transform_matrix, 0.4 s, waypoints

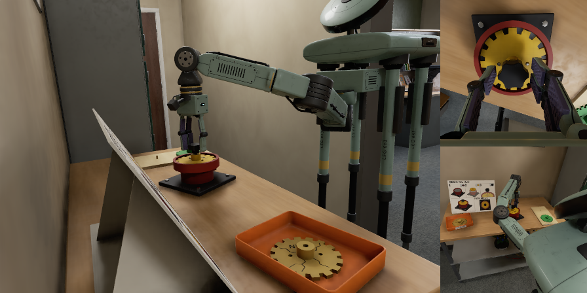R 811 -81 123, 0 0 -100, 25 -97 0, 53. Camera 1252 691 317, -55 -80 -22, -82 58 -5
matrix: 0.969 0.245 0.002 0.811 0.245 -0.969 0.000 -0.081 0.002 0.001 -1.000 0.123; gripper: 0.053

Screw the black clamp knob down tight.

matrix: 0.356 0.934 0.001 0.812 0.934 -0.356 0.002 -0.081 0.002 0.000 -1.000 0.123
